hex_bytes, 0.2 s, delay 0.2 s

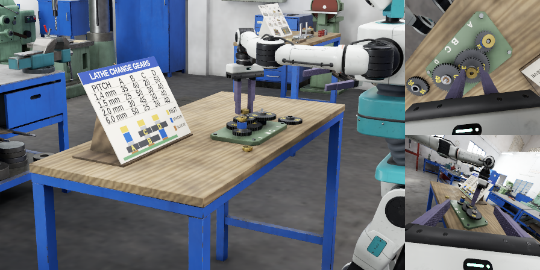R 422 405 2276, -90 7 -44, -44 -22 87, 128. L 150 496 2179, 0 100 0, -89 0 -45, 39. Base. Camera 1441, 0 26 97, 100 0 0

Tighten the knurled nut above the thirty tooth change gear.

8008008008008008000007F47FE8017FE7FF591B24800800800
